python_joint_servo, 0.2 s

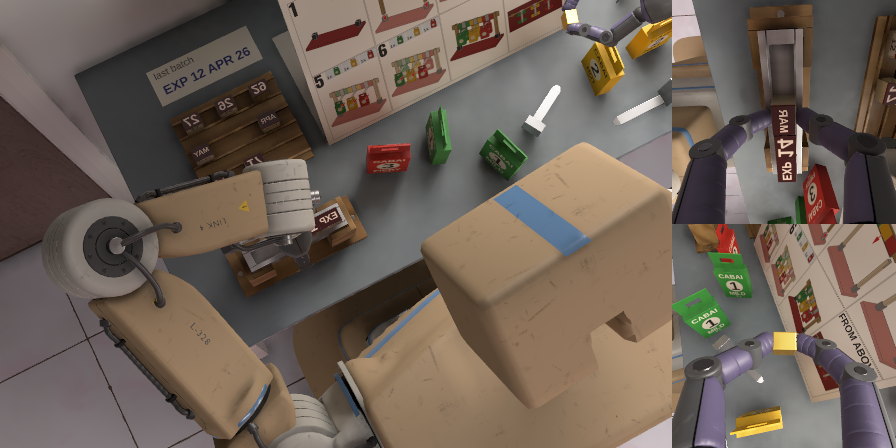R joints 29 78 -8 119 -70 26 153, 357 -300 187, 26 70 -67, 94 -35 0, 14, tips 0 -15 145, 0 15 146. L joints 121 20 -116 133 -60 10 18, 283 172 100, 0 0 -100, 100 -2 0, 18, tips 0 18 146, 0 -17 147. Torso joints 420. Base. Camera 64 221 1377, 16 -9 -98, -46 -89 0
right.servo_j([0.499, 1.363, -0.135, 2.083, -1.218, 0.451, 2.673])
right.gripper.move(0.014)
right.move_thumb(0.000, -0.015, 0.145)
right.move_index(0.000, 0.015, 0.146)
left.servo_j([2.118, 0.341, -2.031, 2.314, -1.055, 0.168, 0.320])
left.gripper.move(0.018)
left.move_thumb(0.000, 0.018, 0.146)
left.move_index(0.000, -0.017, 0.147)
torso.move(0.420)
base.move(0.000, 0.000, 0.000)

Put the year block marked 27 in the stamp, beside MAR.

right.gripper.move(0.000)
right.move_thumb(0.000, 0.005, 0.136)
right.move_index(0.000, -0.014, 0.130)
left.gripper.move(0.024)
left.move_thumb(0.000, 0.020, 0.146)
left.move_index(0.000, -0.020, 0.147)
